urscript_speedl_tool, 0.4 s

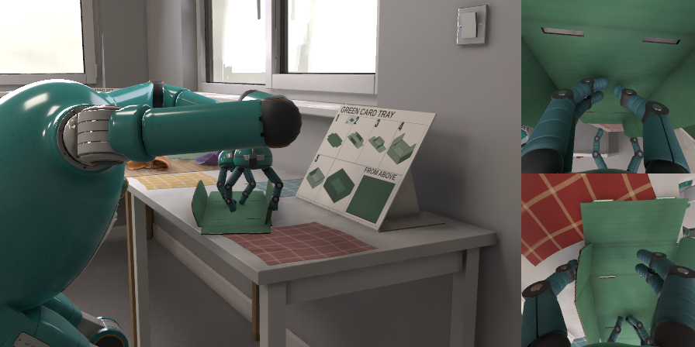R -19 313 1398, -1 100 0, -100 -1 -5, 80, tips 0 -49 145, 12 48 146, -12 48 147. L -67 342 1594, 5 88 -46, 100 -2 7, 8, tips 0 15 145, 12 -7 144, -12 -14 147. Base. Camera 365, 0 17 99, 100 1 0

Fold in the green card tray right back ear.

speedl(in_tool([-0.005, 0.054, -0.002, 0.00, 0.00, 0.00]), a=5) # right
rq_move(93) # right
set_thumb([0.000, 0.000, 0.000]) # right
set_index([0.000, 0.000, 0.000]) # right
set_middle([0.000, 0.000, 0.000]) # right
speedl(in_tool([-0.002, 0.001, -0.002, 0.00, 0.00, 0.00]), a=5) # left
rq_move(196) # left
set_thumb([0.000, 0.000, 0.000]) # left
set_index([0.000, -0.009, -0.001]) # left
set_middle([0.000, 0.000, 0.000]) # left
set_base([0.000, 0.000, 0.000])
